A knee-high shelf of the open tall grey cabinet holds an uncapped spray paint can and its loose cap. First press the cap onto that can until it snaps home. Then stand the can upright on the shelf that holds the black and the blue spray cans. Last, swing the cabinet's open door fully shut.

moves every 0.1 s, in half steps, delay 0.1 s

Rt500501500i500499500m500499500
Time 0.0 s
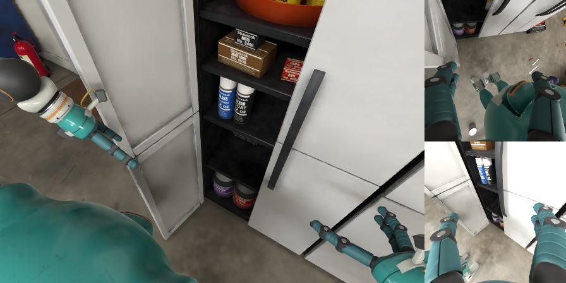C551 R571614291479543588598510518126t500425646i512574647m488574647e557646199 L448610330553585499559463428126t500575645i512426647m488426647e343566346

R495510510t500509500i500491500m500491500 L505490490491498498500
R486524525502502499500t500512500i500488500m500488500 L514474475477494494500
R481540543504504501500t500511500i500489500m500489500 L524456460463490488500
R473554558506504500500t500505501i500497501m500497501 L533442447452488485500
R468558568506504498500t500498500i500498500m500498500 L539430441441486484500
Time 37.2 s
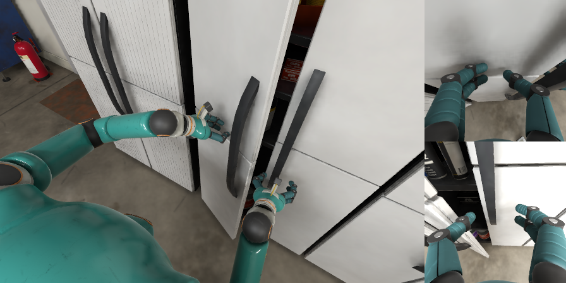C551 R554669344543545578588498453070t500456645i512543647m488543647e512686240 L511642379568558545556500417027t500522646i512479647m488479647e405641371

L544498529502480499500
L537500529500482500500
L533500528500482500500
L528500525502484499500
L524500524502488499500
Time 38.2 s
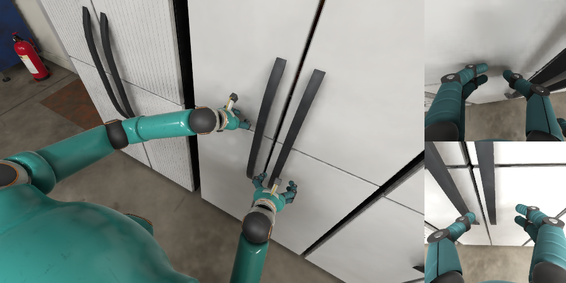C551 R554669343543545578588498453070t500456645i512543647m488543647e512686240 L526642392552558562576500435026t500522646i512479646m488479647e427637366

L506498507e499492504
hold
hold
L492498486503504497500t500504500i500494501m500496500
L477498465505506494500t500512500i500484501m500487500
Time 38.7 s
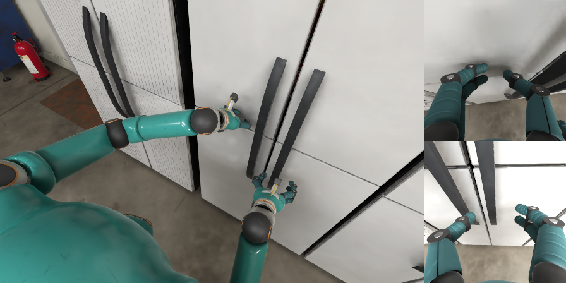C551 R554669343543545578588498453070t500456645i512543647m488543647e512686240 L526641392552558563577500436026t500522646i512480646m488479647e427636366

L459504445505508496500t500514500i500484500m500486500e463526502
L452502435505510496500i500489500e459524503
L454502436505508494500e465524500
L459502443505506494500i500499500e470522498
L466502454505506496500
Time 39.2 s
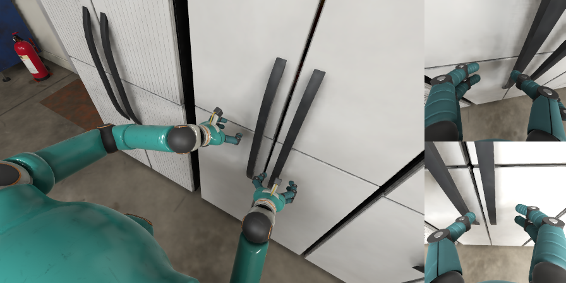C551 R554669344543545578588498453070t500456645i512543647m488543647e512686240 L515642377559552562572500431055t500536646i512464647m488465647e419642367

L473500464503504497500
L488500479m500499500
hold
L500500500
hold
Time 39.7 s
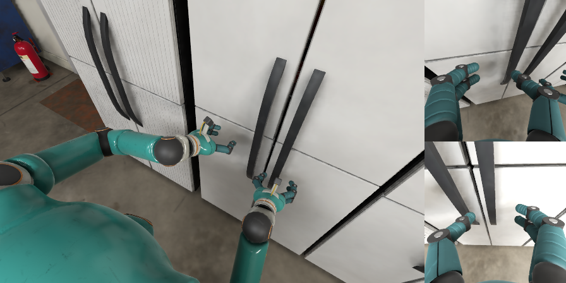C551 R554669344543545578588498453070t500456645i512543647m488543647e512686240 L511642370561549562571500429056t500537646i512464647m488464647e415646366

hold
hold
hold
hold
hold
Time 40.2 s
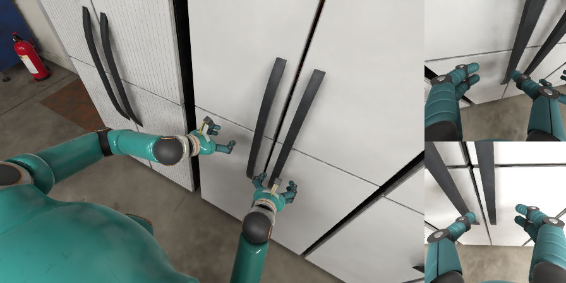C551 R554669344543545578588498453070t500456645i512543647m488543647e512686240 L510642370561549562571500429056t500537646i512464647m488464647e415646366

hold
hold
hold
hold
hold
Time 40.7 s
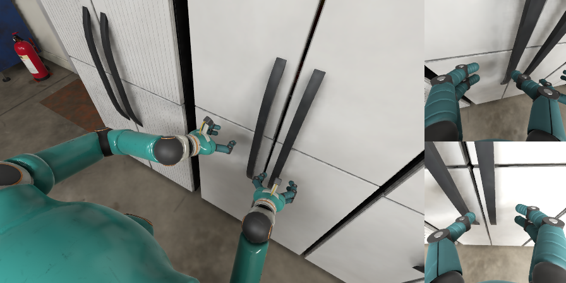C551 R554669344543545578588498453070t500456645i512543647m488543647e512686240 L510642370561549562571500429056t500537646i512464647m488464647e415646366

done
